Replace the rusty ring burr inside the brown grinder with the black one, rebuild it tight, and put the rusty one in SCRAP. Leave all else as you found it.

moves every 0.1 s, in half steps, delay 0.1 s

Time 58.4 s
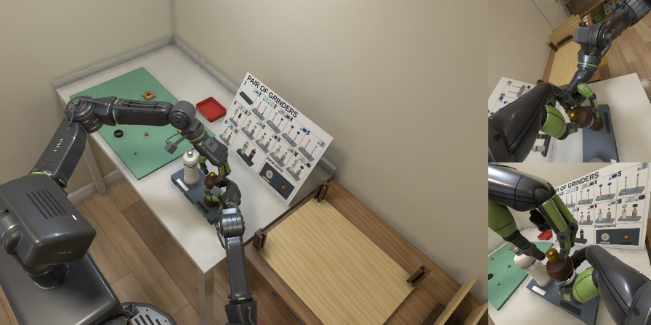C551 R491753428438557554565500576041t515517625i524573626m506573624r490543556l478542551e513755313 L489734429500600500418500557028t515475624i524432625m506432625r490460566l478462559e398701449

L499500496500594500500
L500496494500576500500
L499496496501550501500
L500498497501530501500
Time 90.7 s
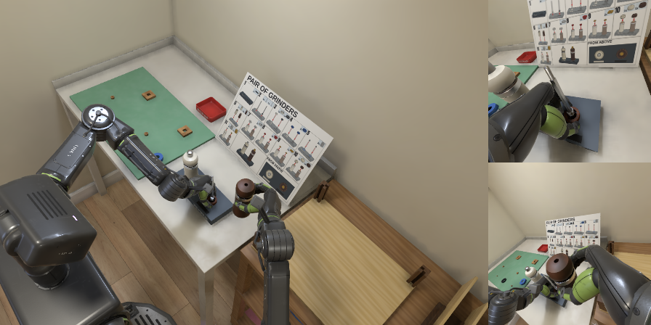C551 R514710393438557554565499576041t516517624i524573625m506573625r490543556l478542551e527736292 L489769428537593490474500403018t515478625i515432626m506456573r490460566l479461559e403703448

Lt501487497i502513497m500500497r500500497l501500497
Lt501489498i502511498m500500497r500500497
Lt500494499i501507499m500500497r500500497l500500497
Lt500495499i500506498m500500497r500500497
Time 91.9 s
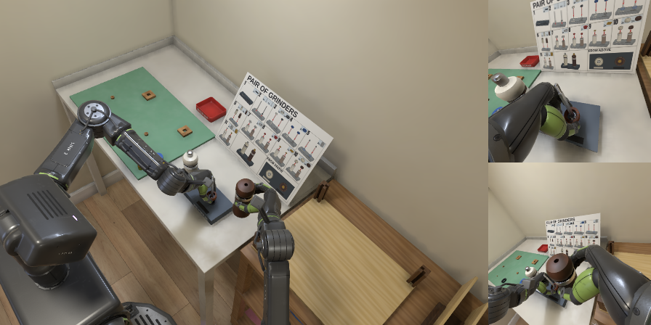C551 R514710393438557554565499576041t516517624i524573625m506573625r490543556l478542551e527736292 L488758428537593490474500403018t515478624i515432626m506456566r490458560l479460554e401697448

L499398499e490450490
L499392499e487450490
L499390501e486450488
L490404515500504500500
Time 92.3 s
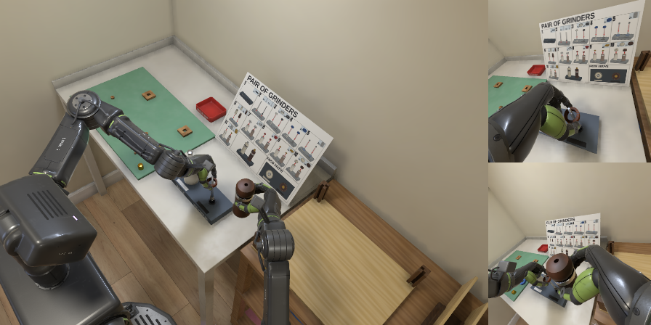C551 R514710393438557554565499576041t516517624i524573625m506573625r490543556l478542551e527736292 L489736428537593491474500403018t515478624i515432626m506456566r490458560l479460554e398685446

L471428542500508500500
L453456567500512500500
L443482582500516500500
L440498588500518500500e405534514
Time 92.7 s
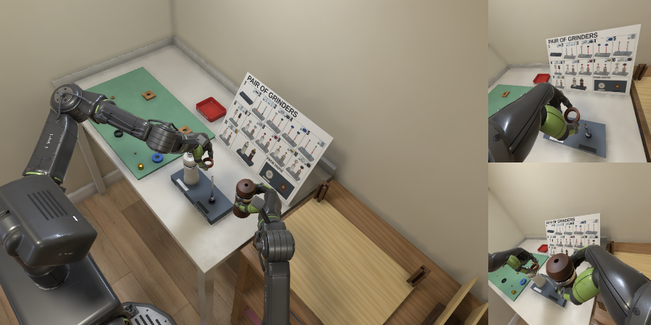C551 R514710393438557554565499576041t516517624i524573625m506573625r490543556l478542551e527736292 L482723438535593488468501405018t515478624i515432626m506456566r490458560l479460554e383686448

L439504592500516500500e409534507
L440510588500516500500t501493499i501508498r500500499e418534501
L442522584500514500500t501492499i501509498m500499499l500499499
L445534581500510500500t501490499i501510498m500499498r500499498l500499498
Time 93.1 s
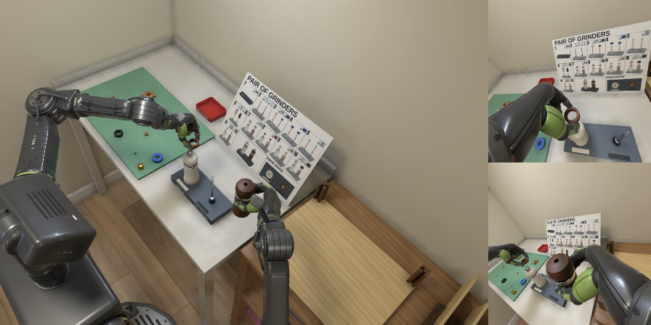C551 R514710393438557554565499576041t516517624i524573625m506573625r490543556l478542551e527736292 L469725457534593484456500410018t515478624i515432625m506456566r490458559l479460554e365694449

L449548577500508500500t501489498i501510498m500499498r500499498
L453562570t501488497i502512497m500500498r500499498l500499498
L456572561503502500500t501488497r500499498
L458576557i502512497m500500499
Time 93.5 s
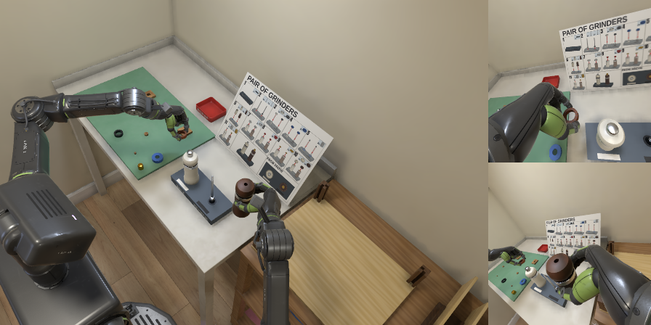C551 R514710393439557554565499576041t516517624i524573625m506573625r490543556l478542551e527736292 L459737474533593482452500412017t516476624i515433626m506455564r490457557l478458552e355702448

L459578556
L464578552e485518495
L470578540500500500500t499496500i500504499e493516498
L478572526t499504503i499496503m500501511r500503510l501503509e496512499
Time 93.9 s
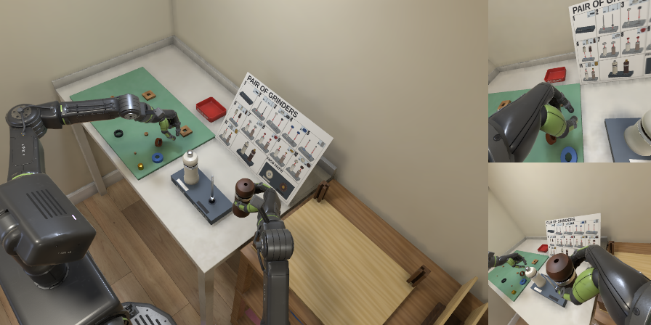C551 R514710393439557554565499576041t516517624i524573625m506573625r490543556l478542551e527736292 L451754486533593482451500413001t516466622i517445623m506455563r490457556l478458551e351707447

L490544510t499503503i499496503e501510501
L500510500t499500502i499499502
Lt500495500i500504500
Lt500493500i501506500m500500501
